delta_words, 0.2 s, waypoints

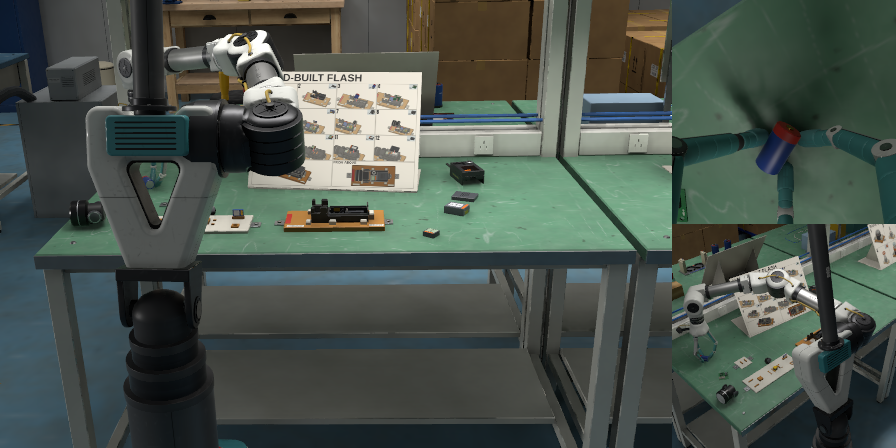R -481 583 1864, 0 100 -1, 88 0 48, 29, tips 0 -23 199, 17 11 199, -16 11 199. Base. Camera 1398, -1 35 94, 100 2 0

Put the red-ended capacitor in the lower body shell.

R right 1 up 12 close 17t500508499i496497499m505495499 B500500500
